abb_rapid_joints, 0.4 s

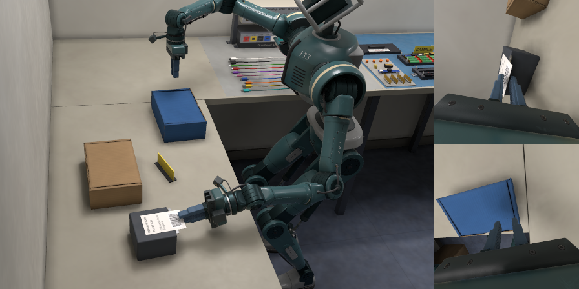R joints 106 34 -102 80 -71 85 -141, 536 -164 159, -1 14 -99, 9 -99 -14, 23. L joints 11 37 15 84 -126 27 69, 598 535 77, 98 11 -18, -18 -2 -98, 14. Torso joints 339. Base. Camera 792 1583 1105, -20 -79 -58, -98 19 8
T_ROB_R: MoveAbsJ [105.7,34.3,-101.6,79.9,-71.0,84.6,-141.4], vmax, fine, tool0;
T_ROB_R: g_MoveTo 23.5;
T_ROB_L: MoveAbsJ [10.8,36.9,15.1,84.0,-126.1,26.7,69.1], vmax, fine, tool0;
T_ROB_L: g_MoveTo 13.9;
Set_torso [338.5];
Set_base [0.0,0.0,0.0];

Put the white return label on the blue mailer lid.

T_ROB_R: MoveAbsJ [105.7,34.2,-101.6,79.7,-71.0,84.6,-141.5], vmax, fine, tool0;
T_ROB_L: MoveAbsJ [11.6,37.1,14.4,82.7,-125.0,25.8,68.0], vmax, fine, tool0;
T_ROB_L: g_MoveTo 0.0;
